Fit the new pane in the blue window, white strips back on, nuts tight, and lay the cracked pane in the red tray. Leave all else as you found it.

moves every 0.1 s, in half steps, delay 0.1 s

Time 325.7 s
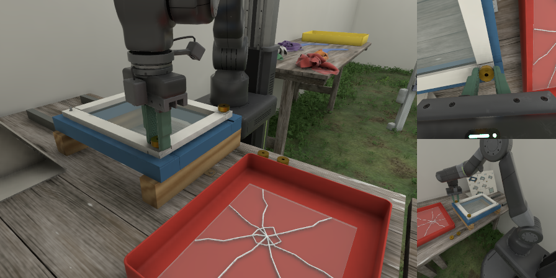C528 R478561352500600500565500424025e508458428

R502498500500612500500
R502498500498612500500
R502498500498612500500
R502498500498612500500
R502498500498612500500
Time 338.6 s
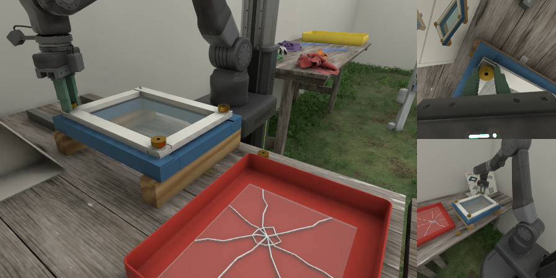C528 R418560395500600500513500599025e481454445

R500498498498620500500
R500498498498620500500
R500498500498620500500
R498498500498620502500
R498498500500618500500
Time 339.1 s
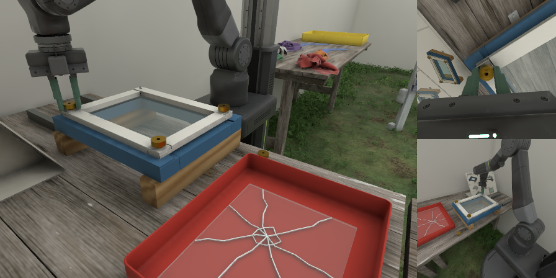C528 R418560394500600500594500533025e480455445

R498498500498610500500
R500498500498570502500
R500498500500526502500
hold
hold
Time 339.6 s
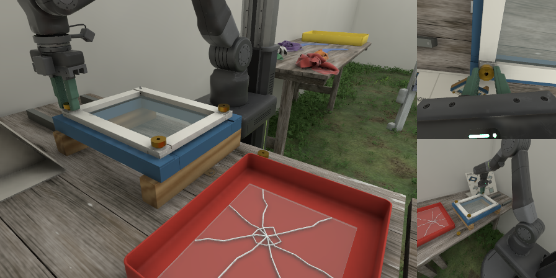C528 R418560394500600500591500459025e480455445

R500498500500500500510
R500498500500500502509
hold
hold
hold
hold
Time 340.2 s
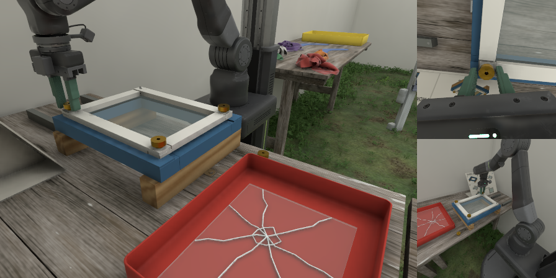C528 R417560394499600500591500459034e480455445

R502498502500492500500
R502498502500450500500
R502498502500406500500
R502498502500384500500
R502500502500380500500
R502500500500380500500
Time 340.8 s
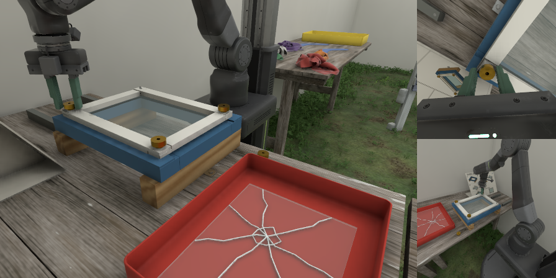C528 R417560394500600500599500516034e480455445

R502498500500380500500
R502498502500380500500
R502498502500380500500
R502498502500380500500
R502498500500380502500
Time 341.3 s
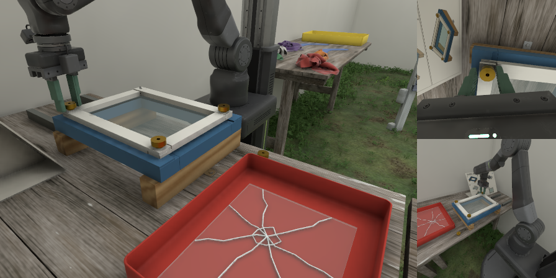C528 R418560394500600500529500596034e480455445

R502500502500380502500
R502500502502380500500
R502498502502380500500
R502498500500380500500
R502498500500380500500
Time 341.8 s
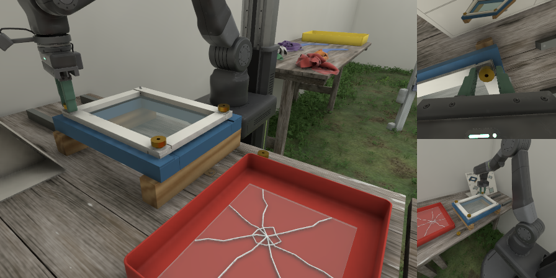C528 R418560394500600500427500568034e480455445

R502498502500380502500
R502498502500380502500
R502498502500380500500
R502500502502380500500
R500500502500380502500
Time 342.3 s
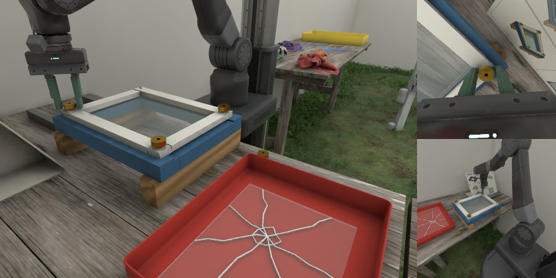C528 R418560394500600500407500464034e480454445

R502498500500380502500
R502498502500380500500
R502498502502380500500
R502498502500388500500
R502498500500430500500
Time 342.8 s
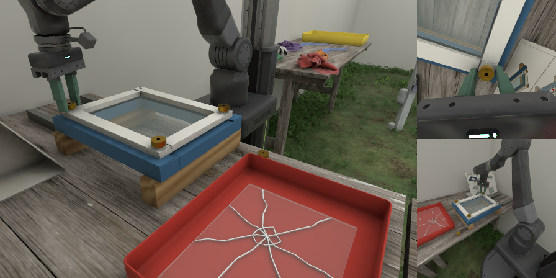C528 R418560395500600500491500400034e480454445

hold
R502500500500496500500
hold
hold
hold
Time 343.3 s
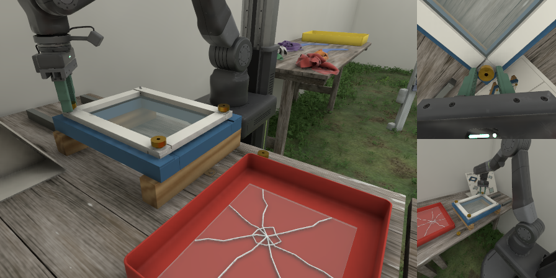C528 R418560395500600500523500403034e480455445

hold
hold
R504498501
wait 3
R502498502500500502466
hold
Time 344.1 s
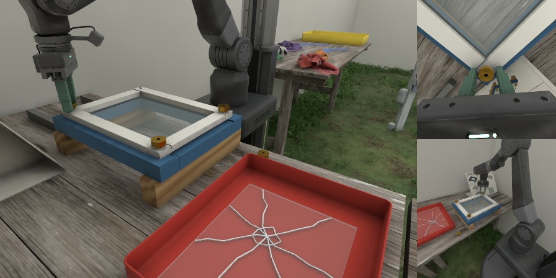C528 R418560394500600500522500403034e480454445

R502498502500500500500
hold
R500500500
hold
R500500500500526500500
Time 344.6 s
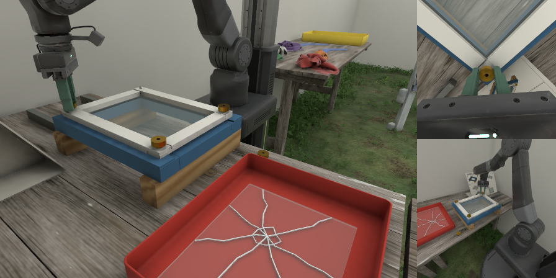C528 R418560395500600500522500403026e480454445

R500500500500574500500
R500500500500608500500
R500500500500620500500
R500500500500622500500
R502500502498622500500
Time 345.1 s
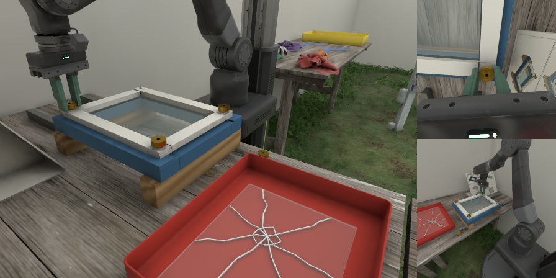C528 R418560394500600500446500416026e480454445

R502500502498622500500
R502500502500620500500
R502500502500620500500
R502500502500620500500
R504500503500620500500
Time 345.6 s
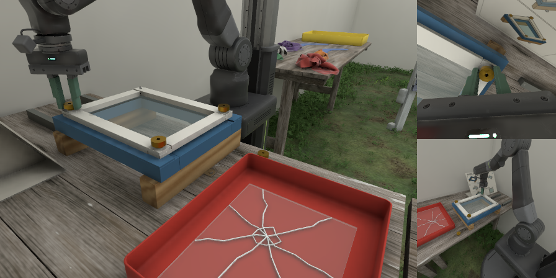C528 R418560394499600500401499512026e480454445

R504500503500620498500
R504500503498620498500
R504500501498620500500
R504500501498620500500
R504500501498620500500
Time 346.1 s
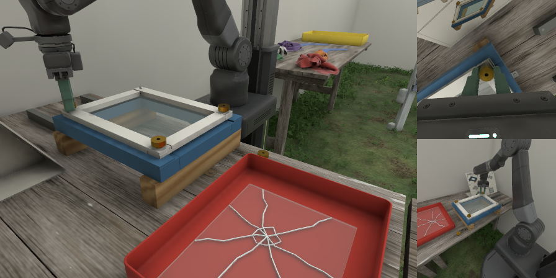C528 R418560395499600500467500594025e480454445

R504500501498620500500
R504500501498620500500
R504500501498620500500
R504500501498620500500
R504500501498620500500
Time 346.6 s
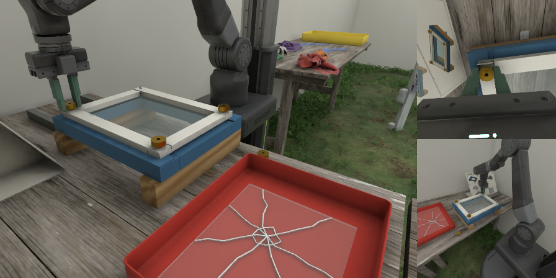C528 R418560395500600501570500571025e480454445

R502500500498620500500
R502500500498620500500
R502500498498620502500
R502500498498594502500
R502500498500546500500
